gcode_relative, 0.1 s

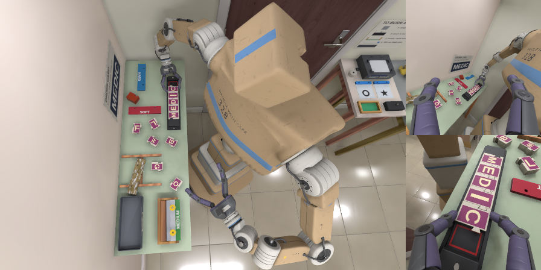R 83 -489 32, 16 65 -75, 97 -23 1, 60, tips 0 -38 146, 0 38 146. L 279 98 437, 3 -100 -7, -91 -6 42, 126, tips 0 75 146, 0 -74 147. Base. Camera 389 160 1258, -23 -23 -95, -83 55 7

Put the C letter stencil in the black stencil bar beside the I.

T1 G91 G1 X0.0 Y0.0 Z0.0 A0.0 B0.0 C0.0 S65.9
T1 M100 (thumb) 0.0 -2.7 0.1
T1 M100 (index) 0.0 2.5 0.0
